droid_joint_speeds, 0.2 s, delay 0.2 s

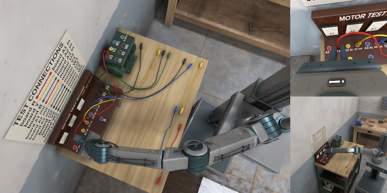R joints 37 68 -45 44 23 40 28, 505 -702 120, 5 -67 -74, -100 -9 1, 11. Torso joints 497. Base. Camera 440 -411 1171, -25 -12 -96, -49 87 2

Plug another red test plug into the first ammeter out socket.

[0.00, 0.06, 0.01, 0.01, 0.00, -0.09, 0.02, 0.95, 0.000, 0.000, 0.000, 0.00]
